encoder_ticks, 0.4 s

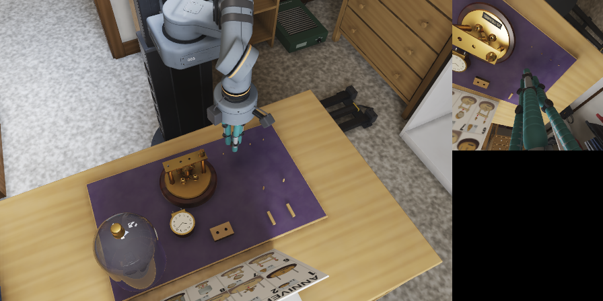R joints -45 70 23 100 -18 66 64, 500 -37 142, 1 0 -100, -96 29 -1, 16. Torso joints 729. Base. Camera 1005 -293 975, -49 23 -84, 41 91 0
1532,2840,2313,3189,1845,2795,2781,16,729,0,0,2048

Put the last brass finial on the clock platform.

1609,2783,2267,3148,1807,2908,2534,0,729,0,0,2048
